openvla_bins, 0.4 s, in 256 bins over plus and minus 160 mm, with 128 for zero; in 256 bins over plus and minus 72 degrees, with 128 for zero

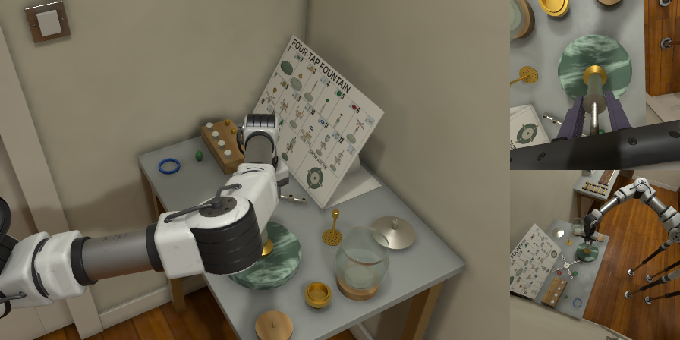R 13 89 1238, 1 74 67, -87 34 -37, 31. Base. Camera 1063, 0 -74 -67

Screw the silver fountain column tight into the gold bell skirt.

128 128 128 128 128 128 103 128 128 128
